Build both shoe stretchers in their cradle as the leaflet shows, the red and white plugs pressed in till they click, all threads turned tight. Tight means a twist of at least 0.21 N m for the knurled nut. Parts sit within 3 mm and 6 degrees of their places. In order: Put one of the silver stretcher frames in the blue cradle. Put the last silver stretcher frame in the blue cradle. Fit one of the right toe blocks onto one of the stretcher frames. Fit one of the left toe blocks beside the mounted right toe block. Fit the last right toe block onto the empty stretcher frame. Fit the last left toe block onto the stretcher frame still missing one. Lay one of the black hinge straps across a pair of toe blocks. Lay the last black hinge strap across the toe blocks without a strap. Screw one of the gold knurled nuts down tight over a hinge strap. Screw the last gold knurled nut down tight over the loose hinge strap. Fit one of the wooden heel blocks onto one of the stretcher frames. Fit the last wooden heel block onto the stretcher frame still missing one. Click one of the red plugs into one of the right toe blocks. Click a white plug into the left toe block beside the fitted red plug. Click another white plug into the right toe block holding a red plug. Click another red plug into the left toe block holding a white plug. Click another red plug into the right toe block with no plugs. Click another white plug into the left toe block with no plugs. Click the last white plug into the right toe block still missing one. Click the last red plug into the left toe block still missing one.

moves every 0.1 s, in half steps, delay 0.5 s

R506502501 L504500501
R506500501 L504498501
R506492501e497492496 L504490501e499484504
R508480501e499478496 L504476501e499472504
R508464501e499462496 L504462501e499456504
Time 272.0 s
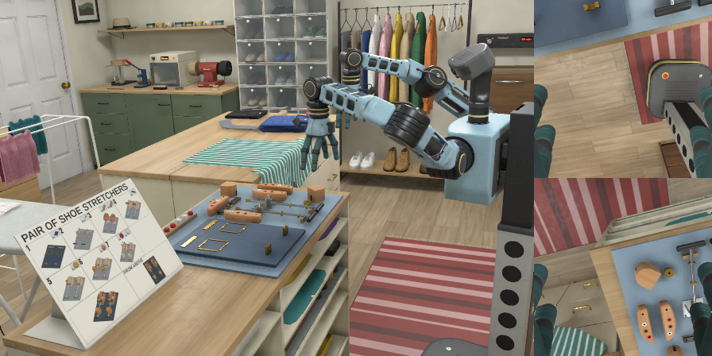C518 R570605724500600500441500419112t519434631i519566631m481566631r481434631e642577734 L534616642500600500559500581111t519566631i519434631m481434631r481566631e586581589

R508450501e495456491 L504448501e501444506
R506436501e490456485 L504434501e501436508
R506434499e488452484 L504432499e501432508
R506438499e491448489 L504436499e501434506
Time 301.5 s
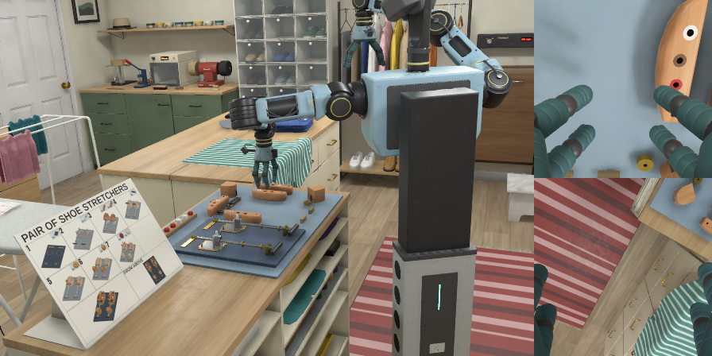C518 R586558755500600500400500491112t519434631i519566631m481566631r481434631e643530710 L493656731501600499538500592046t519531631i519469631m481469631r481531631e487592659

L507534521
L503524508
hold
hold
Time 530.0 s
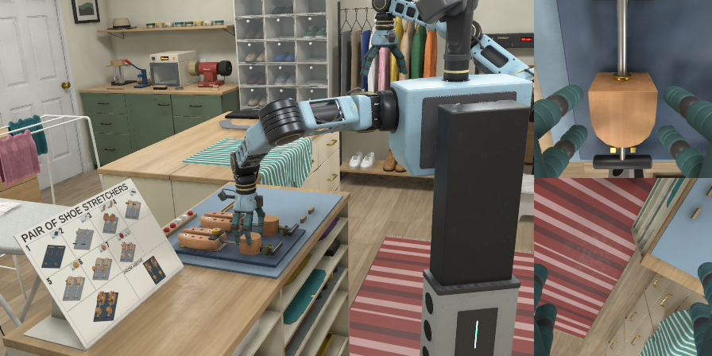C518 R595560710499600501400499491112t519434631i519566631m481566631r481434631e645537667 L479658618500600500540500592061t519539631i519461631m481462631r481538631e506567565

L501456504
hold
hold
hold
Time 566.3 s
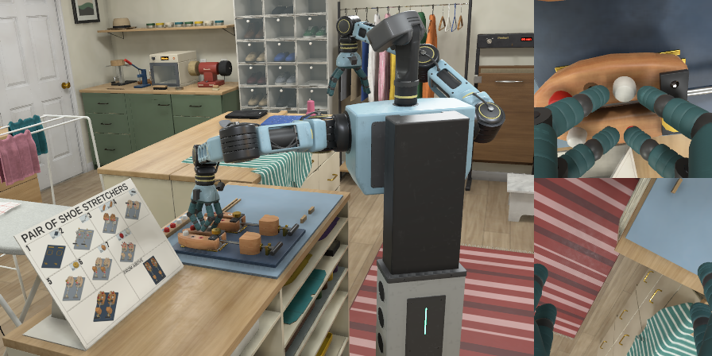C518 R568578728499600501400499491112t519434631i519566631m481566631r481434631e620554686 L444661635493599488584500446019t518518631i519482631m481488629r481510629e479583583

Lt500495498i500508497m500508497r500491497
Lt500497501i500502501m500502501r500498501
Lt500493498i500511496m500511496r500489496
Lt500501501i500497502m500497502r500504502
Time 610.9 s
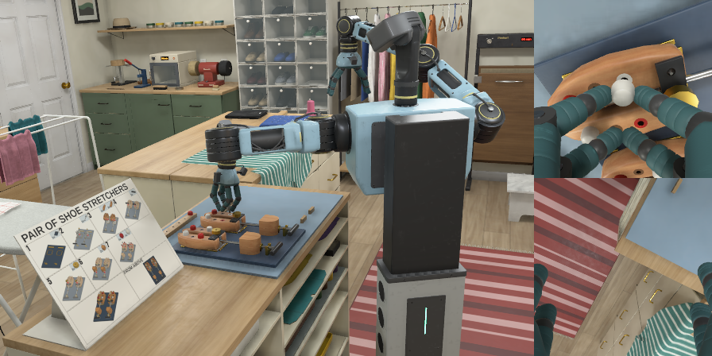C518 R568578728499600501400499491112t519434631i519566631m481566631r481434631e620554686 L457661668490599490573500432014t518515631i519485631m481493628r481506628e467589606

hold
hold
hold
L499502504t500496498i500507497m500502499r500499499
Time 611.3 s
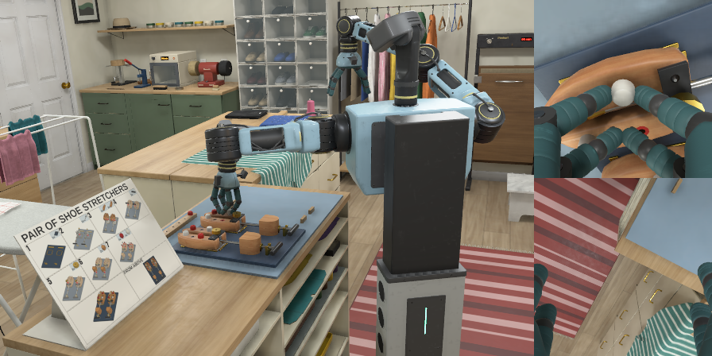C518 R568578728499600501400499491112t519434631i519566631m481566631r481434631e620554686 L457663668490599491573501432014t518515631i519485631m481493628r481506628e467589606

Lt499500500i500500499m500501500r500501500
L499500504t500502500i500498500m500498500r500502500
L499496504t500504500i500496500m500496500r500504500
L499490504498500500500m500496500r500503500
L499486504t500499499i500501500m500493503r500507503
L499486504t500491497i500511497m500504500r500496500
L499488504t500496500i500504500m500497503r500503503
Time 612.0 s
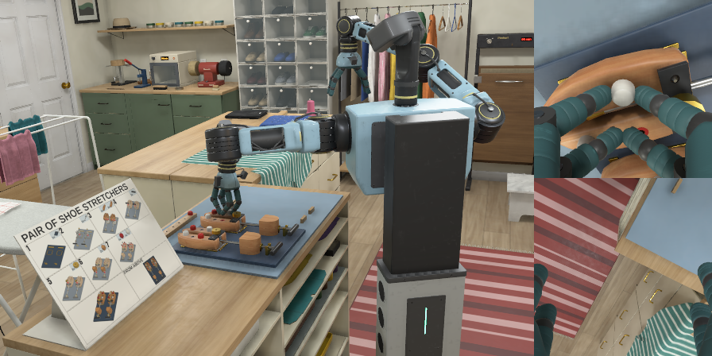C518 R568578728499600501400499491112t519434631i519566631m481566631r481434631e620554686 L457663668490599491573501432016t518516631i519484631m481493628r481508628e467589606

Lt500494499i500510497m500508498r500492498
Lt500487494i500520490m500520490r500480490
Lt500502501i500498501m500496501r500504501
Lt500503503i500495504m500495503r500505503
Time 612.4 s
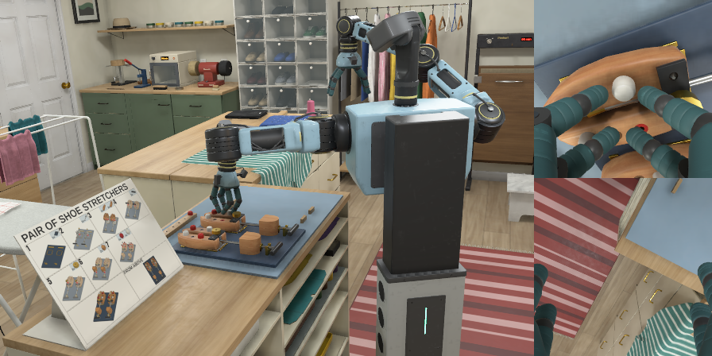C518 R568578728499600501400499491112t519434631i519566631m481566631r481434631e620554686 L457661668490599490573501432019t518518631i519482631m481488629r481512629e467589606

Lt500503502i500496503m500499501r500501501
Lt500500501i500498502m500498502r500502502
Lt500494498i500508497m500508497r500492497
L499504504t500500501i500499501m500499501r500502501
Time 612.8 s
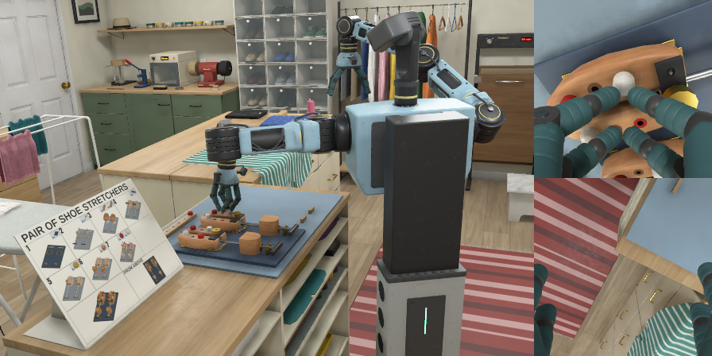C518 R568578728499600501400499491112t519434631i519566631m481566631r481434631e620554686 L457659668490599490573501432000t518507628i519495626m481494628r481506628e467589605

L499514504m500498501
L500524502
L500528502
L500528502t501501500
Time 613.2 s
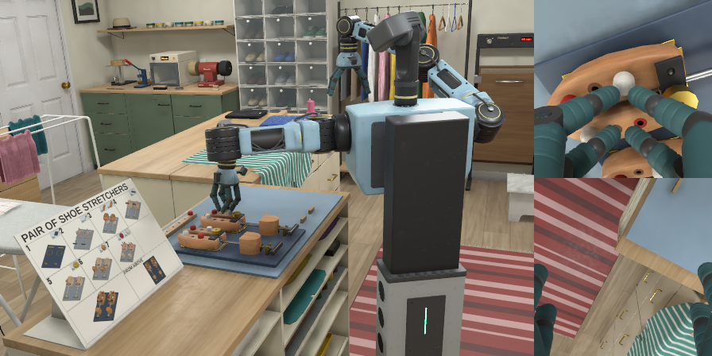C518 R568578728499600501400499491112t519434631i519566631m481566631r481434631e620554686 L457659668490599490573501432000t518509630i519493629m481493630r481507629e467589605

L497526504m500499500
Li500499501
hold
L497522504t501502501
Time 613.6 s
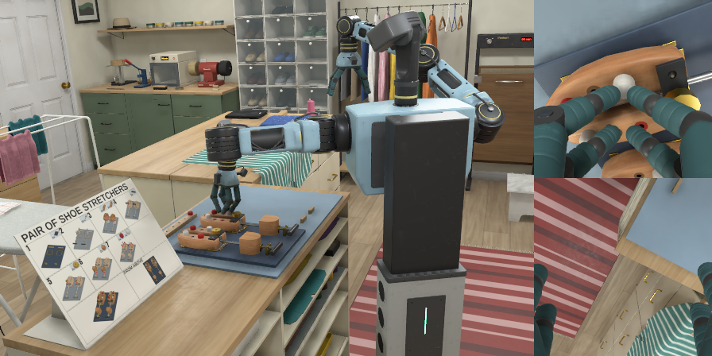C518 R568578727499600501400499491112t519434631i519566631m481566631r481434631e620554686 L458661668490599490573501432004t518510631i519490631m481490631r481511631e467589606

hold
L497522504t500500501i500502500m500504499r500496499
Lt500497499i500506498m500508497r500492497
Lm500508497
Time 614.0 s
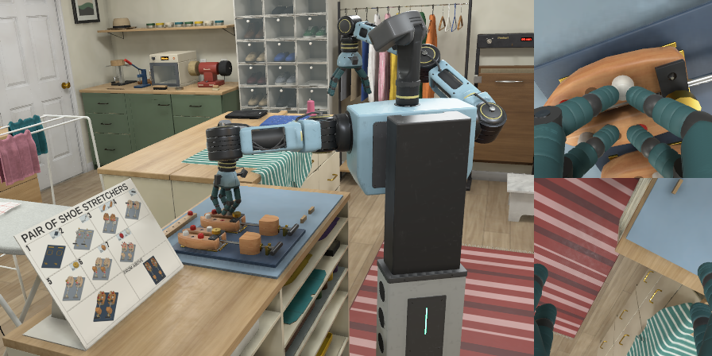C518 R568578727499600501400499491112t519434631i519566631m481566631r481434631e619554686 L458661668491599491573501432004t518510630i519489630m481489631r481511631e467589606

Lt501497499i500506498r500494497
L497512504t501496499i500508497m500506497r500494497
L497504504
L497498504t500498500i500505499m500503499r500497499
L497490504t500501501i500500501m500497501r500503501
L499480504t500504502i500496502m500493502r500507502
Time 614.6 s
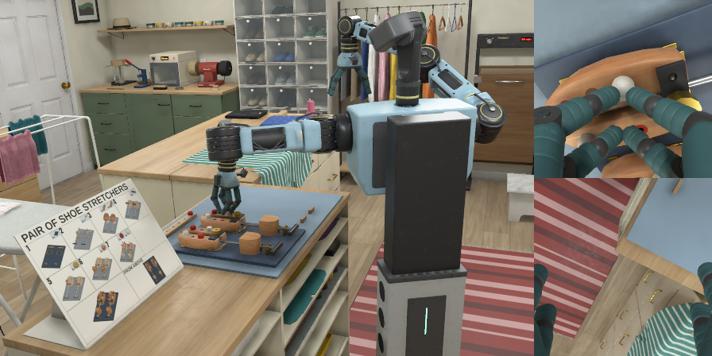C518 R568578727499600501400499491112t519434631i519566631m481566631r481434631e619555686 L458661668491599491573501432003t518510629i519490629m481494630r481506629e467589606

L500472502i500495501m500493501
L502470502i500496501r500505501
L499474504t500505500i500493501m500493501r500507501
L486484512498496500500t500507499i500492500m500492500r500509500
L468492526498492500500t500506500i500493500m500493500r500507500e507500477
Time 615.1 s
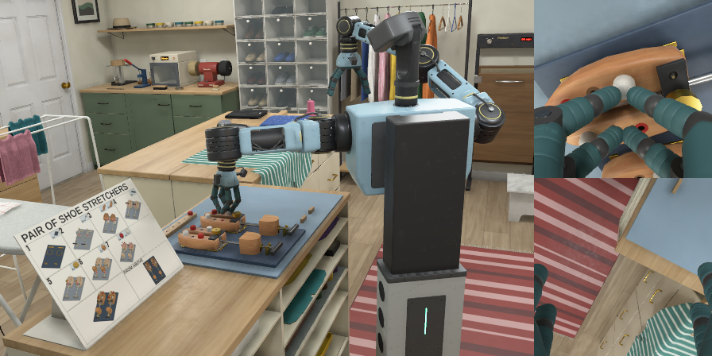C518 R568578728499600501400499491112t519434631i519566631m481566631r481434631e620554686 L457660668491599490573500432005t518512631i519490630m481491630r481509630e467589606

L437498548498482500500e497508506
L408502569500474500500
L386502584500468500500
L375504592502466502500
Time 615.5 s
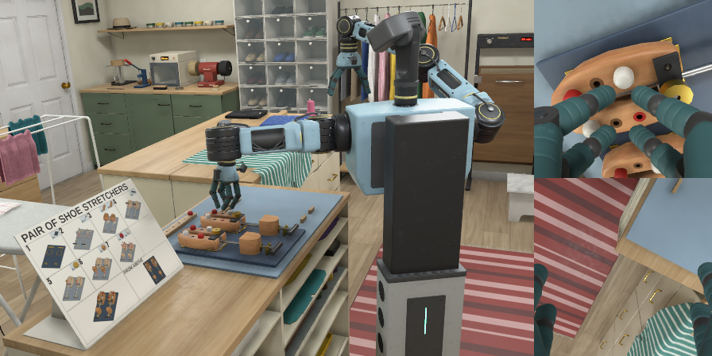C518 R568578728499600501400499491112t519434631i519566631m481566631r481434631e620554686 L457656668490599490573501432015t518516631i519484631m481485631r481516631e467588605

L372510596502466502500
L375518594502466502500
L395532579501472504500
L419544560501480504500
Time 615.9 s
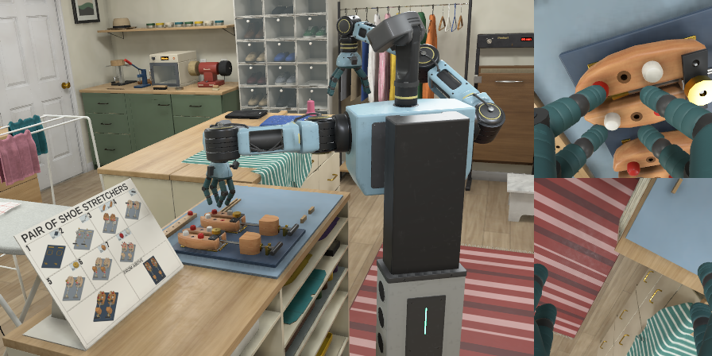C518 R568578728499600501400499491112t519434631i519566631m481566631r481434631e620554686 L448655674492599489579499439025t518521631i519479631m481479631r481521631e464590615

L449546538501488504500
L471540520
L484528512
hold
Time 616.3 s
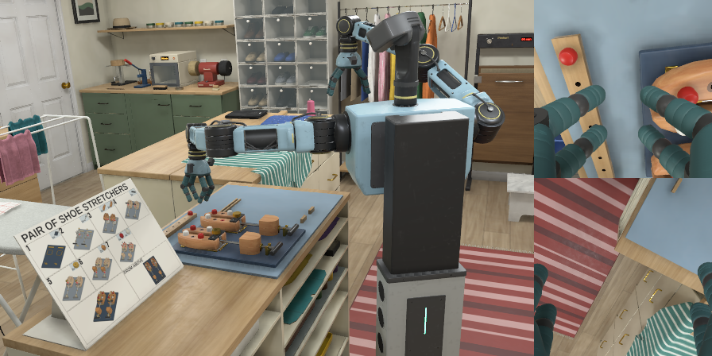C518 R568578728499600501400499491112t519434631i519566631m481566631r481434631e620554686 L427657689496599487590498456026t518521631i519479631m481479631r481521631e464594636

hold
hold
hold
hold
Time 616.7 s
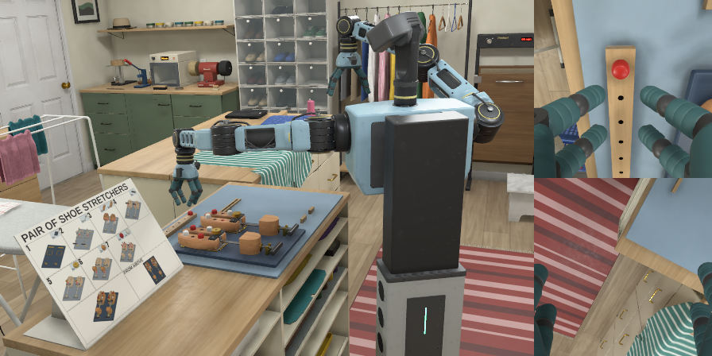C518 R568578728499600501400499491112t519434631i519566631m481566631r481434631e620554686 L421663693495599487592499461026t518521631i519479631m481479631r481521631e467596645

hold
hold
L497502506
L497502504
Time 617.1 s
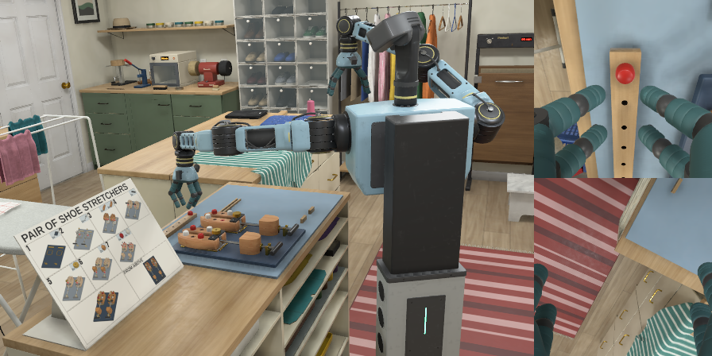C518 R568578728499600501400499491112t519434631i519566631m481566631r481434631e620554686 L421664693495599488592500461026t518521631i519479631m481479631r481521631e467597645

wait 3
L497522506
L497538506
L497546508
L495540507
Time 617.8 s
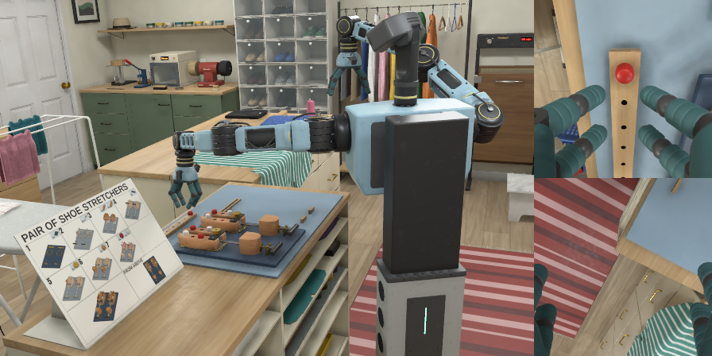C518 R568578728499600501400499491112t519434631i519566631m481566631r481434631e620554686 L421664693494599488592500461026t518521631i519479631m481479631r481521631e466597644

L495532507
L495526505
L495520505
L495514505
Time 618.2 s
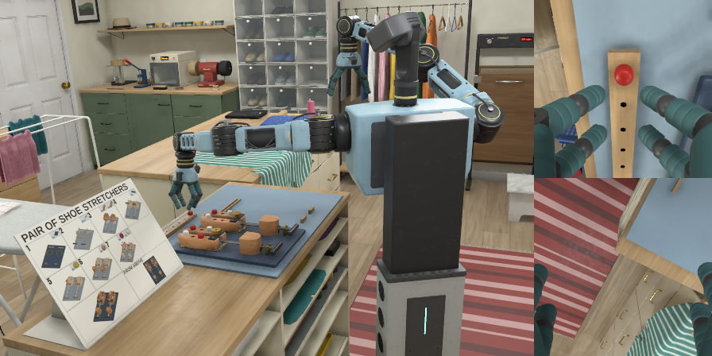C518 R568578728499600501400499491112t519434631i519566631m481566631r481434631e620554686 L421667693495599488592500461026t518521631i519479631m481479631r481521631e467598645

hold
hold
hold
Lt500494500i500504500m500505500r500495500
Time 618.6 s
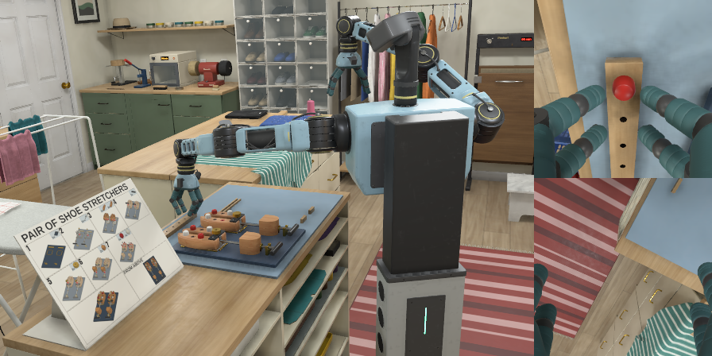C518 R568578728499600501400499491112t519434631i519566631m481566631r481434631e620554686 L421672693495599488592500461026t518521631i519479631m481479631r481521631e467599646

hold
Lt500494500i500504500m500505500r500495500
Lt500495500i500504500m500505500r500495500
Lt500499499i500505500m500505500r500495500
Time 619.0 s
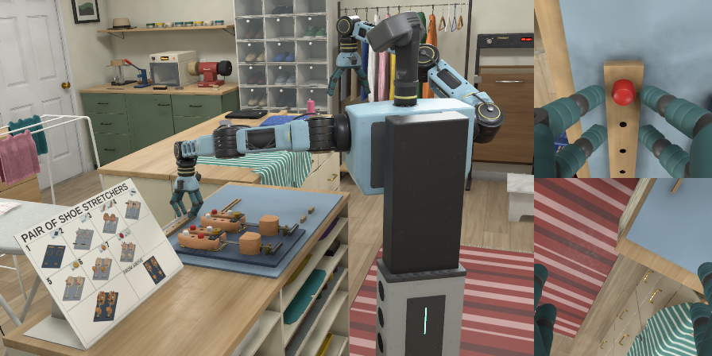C518 R568578728499600501400499491112t519434631i519566631m481566631r481434631e620554686 L421672693495599488592500461025t518520631i519479631m481479631r481521631e467599646

Lt500496499i500504499m500503499r500496499
Lt500493497i500509497m500507497r500493497
Lt500490496i500513495m500510495r500490495
hold
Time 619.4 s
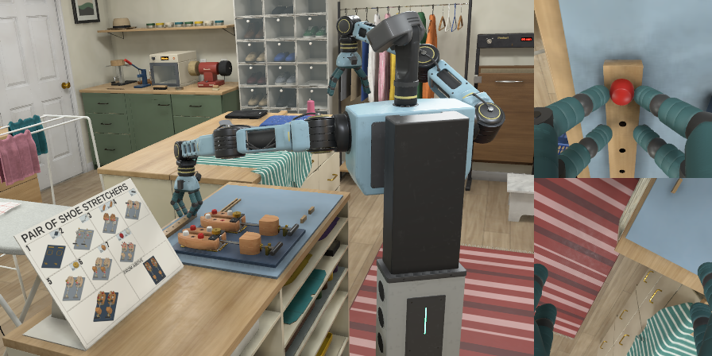C518 R568578728499600501400499491112t519434631i519566631m481566631r481434631e620554686 L421672693495599488592500461016t518515632i519482631m481485631r481515631e467599646

Lm500505498
Li500512495
Lm500503499
hold
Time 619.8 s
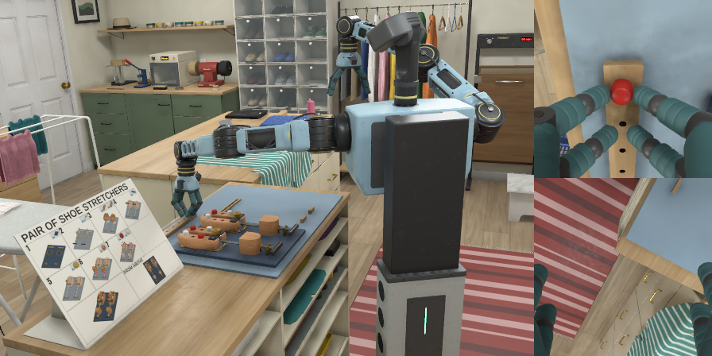C518 R568578728499600501400499491112t519434631i519566631m481566631r481434631e620554686 L421672693495599488592500461014t518514631i519483631m481492629r481508629e467599646

hold
L495492507
L495478505
L495456505
L497438504
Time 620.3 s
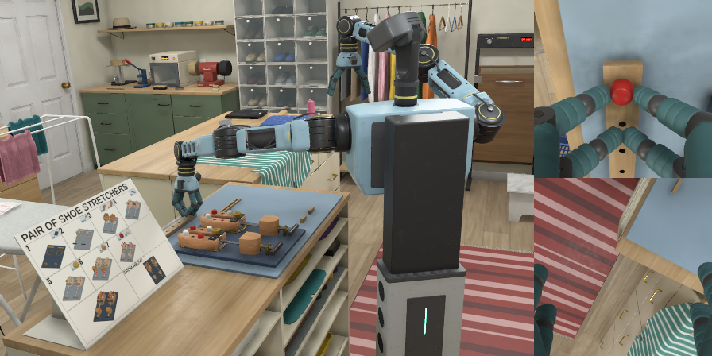C518 R568578728499600501400499491112t519434631i519566631m481566631r481434631e620554686 L421672693495599488592500461014t518514631i519484631m481493628r481506628e467599646

L509414491498504500500
L524404473498508500500
L551422438498516500500
L577454405500524500500
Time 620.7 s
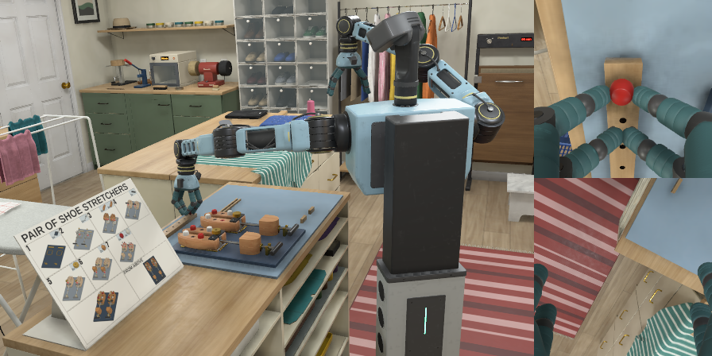C518 R568578728499600501400499491112t519434631i519566631m481566631r481434631e620554686 L421668693495599488592500461013t518513631i519484631m481493628r481506628e467598645

L596482382498530500500e506468291
Re524466489 L608496369498534498500e526472290
L613500366499534496500e545478300
L610504371499534496500
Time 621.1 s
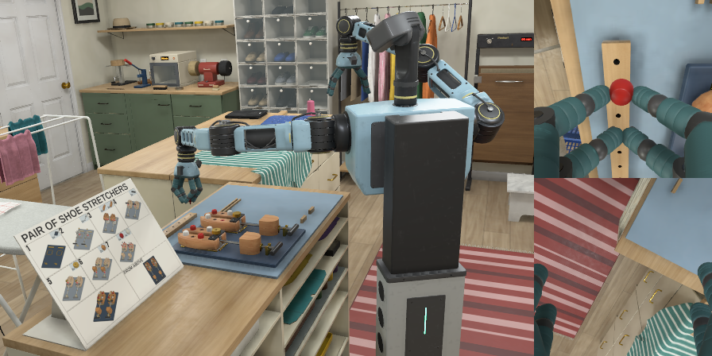C518 R568578728499600501400499491112t519434631i519566631m481566631r481434631e620554686 L425655688493599488590501456013t518513631i519483631m481493628r481506628e464594636

L593514395499528496500
L571520425497522496500
L542528457
L521528481
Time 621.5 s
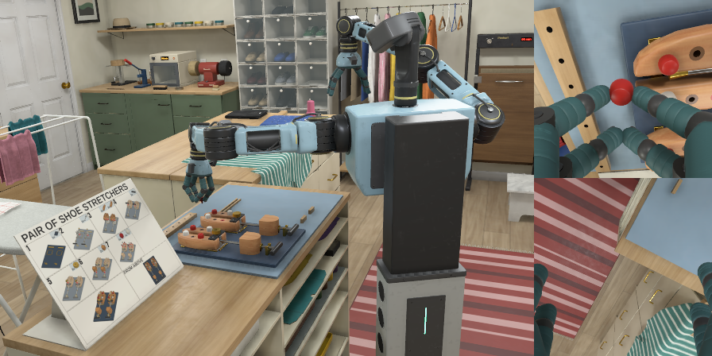C518 R568578727499600501400499491112t519434631i519566631m481566631r481434631e620554686 L441653668490599490581502441013t518513631i519484631m481493628r481506628e466590610

L507524495
hold
L500506502500500498500
Lt500493498i500513495
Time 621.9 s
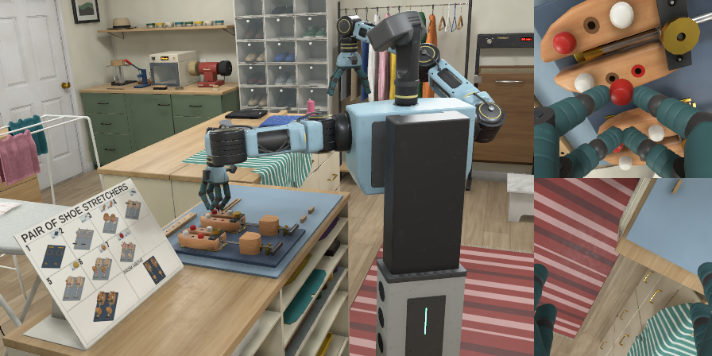C518 R568578727499600501400499491112t519434631i519566631m481566631r481434631e620554686 L451655656489599491574502432013t518513631i519484631m481493628r481506628e471587594

L502502502
hold
L499504504
L499514504
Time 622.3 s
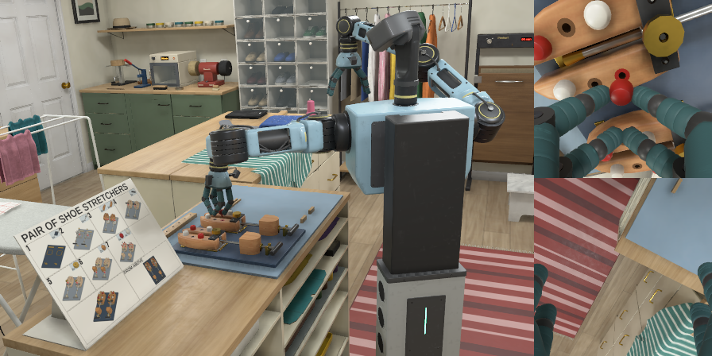C518 R568578728499600501400499491112t519434631i519566631m481566631r481434631e620554686 L452657655490599490573500432013t518513631i519483631m481493628r481506628e472587594

L499522504
L499524504
L499522504
L499518504
